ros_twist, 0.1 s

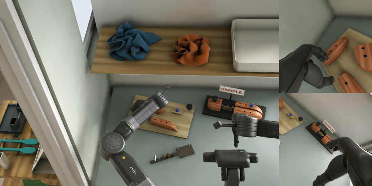R 434 -44 233, 0 0 -100, 100 0 0, 96, tips 15 -12 123, 21 106 124, 4 106 125, -13 107 122, -28 104 102. L 615 366 74, -1 0 -100, -41 -91 1, 49, tips 15 -15 125, 23 -79 126, 6 -79 125, -10 -40 66, -22 -39 60. Base. Camera -465 142 1580, 62 13 -77, 11 -99 -8

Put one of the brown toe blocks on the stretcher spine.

right_twist: {linear: {x: 0.000, y: 0.000, z: 0.000}, angular: {x: 0.00, y: 0.00, z: 0.00}}
right_gripper: {position: 0.096}
right_thumb: {thumb_x: 0.000, thumb_y: 0.000, thumb_z: 0.000}
right_index: {index_x: 0.000, index_y: 0.000, index_z: 0.000}
right_middle: {middle_x: 0.000, middle_y: 0.000, middle_z: 0.000}
right_ring: {ring_x: 0.000, ring_y: 0.000, ring_z: 0.000}
right_little: {little_x: 0.000, little_y: 0.000, little_z: 0.000}
left_twist: {linear: {x: 0.129, y: 0.106, z: 0.002}, angular: {x: 0.04, y: 0.01, z: 0.59}}
left_gripper: {position: 0.050}
left_thumb: {thumb_x: 0.000, thumb_y: 0.000, thumb_z: 0.000}
left_index: {index_x: 0.000, index_y: 0.000, index_z: 0.000}
left_middle: {middle_x: 0.000, middle_y: 0.000, middle_z: 0.000}
left_ring: {ring_x: 0.000, ring_y: 0.000, ring_z: 0.000}
left_little: {little_x: 0.000, little_y: 0.000, little_z: 0.000}
cmd_vel: {linear: {x: 0.000, y: 0.000}, angular: {z: 0.00}}
